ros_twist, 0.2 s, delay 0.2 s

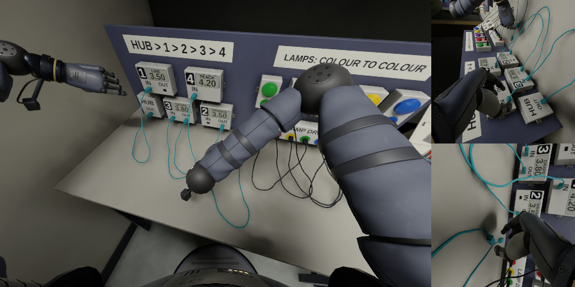R 453 -40 862, 32 -67 -67, 90 43 0, 17, tips 15 24 124, 15 70 126, 6 43 74, -10 40 66, -22 39 60. L 610 353 1060, 72 -18 -67, 25 97 1, 18, tips 15 -24 125, 15 -70 126, 7 -43 74, -10 -40 66, -21 -39 59. Base. Head 0 48. Camera 129 1 1321, 67 0 -74, 0 -100 0

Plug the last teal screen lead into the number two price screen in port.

right_twist: {linear: {x: 0.008, y: -0.016, z: -0.056}, angular: {x: 0.00, y: 0.00, z: 0.04}}
right_gripper: {position: 0.011}
right_thumb: {thumb_x: -0.001, thumb_y: 0.021, thumb_z: 0.005}
right_index: {index_x: 0.001, index_y: -0.028, index_z: 0.000}
right_middle: {middle_x: 0.000, middle_y: 0.000, middle_z: 0.000}
right_ring: {ring_x: 0.000, ring_y: 0.000, ring_z: 0.000}
right_little: {little_x: 0.000, little_y: 0.000, little_z: 0.000}
left_twist: {linear: {x: 0.000, y: 0.000, z: 0.000}, angular: {x: 0.00, y: 0.00, z: 0.00}}
left_gripper: {position: 0.018}
left_thumb: {thumb_x: 0.000, thumb_y: 0.000, thumb_z: 0.000}
left_index: {index_x: 0.000, index_y: 0.000, index_z: 0.000}
left_middle: {middle_x: 0.000, middle_y: 0.000, middle_z: 0.000}
left_ring: {ring_x: 0.000, ring_y: 0.000, ring_z: 0.000}
left_little: {little_x: 0.000, little_y: 0.000, little_z: 0.000}
cmd_vel: {linear: {x: 0.000, y: 0.000}, angular: {z: 0.00}}
head: {pan: 0.00, tilt: 0.00}
